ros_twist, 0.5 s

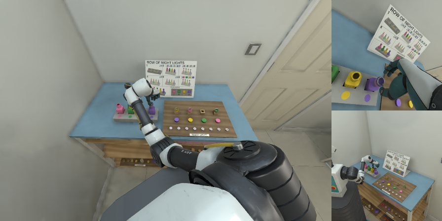R 564 -243 155, 0 0 -100, 66 -75 0, 40, tips 15 19 124, 24 74 126, 6 74 126, -10 41 65, -22 40 59. Base. Head -32 49. Camera 60 -43 680, 56 -34 -76, -52 -85 0

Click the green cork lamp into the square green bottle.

twist: {linear: {x: -0.103, y: -0.179, z: 0.016}, angular: {x: 0.00, y: -0.01, z: -0.34}}
gripper: {position: 0.040}
thumb: {thumb_x: 0.000, thumb_y: 0.000, thumb_z: 0.000}
index: {index_x: 0.000, index_y: 0.000, index_z: 0.000}
middle: {middle_x: 0.000, middle_y: 0.000, middle_z: 0.000}
ring: {ring_x: 0.000, ring_y: -0.001, ring_z: 0.002}
little: {little_x: 0.002, little_y: 0.000, little_z: 0.002}
cmd_vel: {linear: {x: 0.000, y: 0.000}, angular: {z: 0.000}}
head: {pan: 0.00, tilt: 0.00}
